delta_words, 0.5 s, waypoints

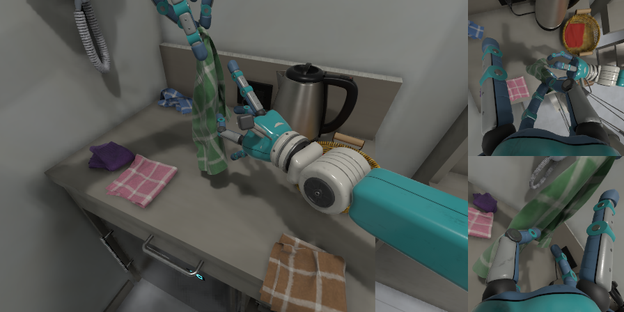R -7 216 361, -64 0 77, 77 0 64, 27, tips 0 -21 123, 91 0 113, 0 20 123, -96 0 108. L -51 64 349, 32 91 25, 94 -34 7, 0, tips 0 9 124, 85 0 117, 0 -4 123, -76 0 122. Base. Head 13 41. Camera 533, 0 66 75, 100 0 0

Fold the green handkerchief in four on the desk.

R left 2 up 2 near 1 tipaway 0 close 1t500500500i504500496m500500500r500500500 L right 0 open 1t500491494i500500500m500513492r500500500 B499500500 E501500
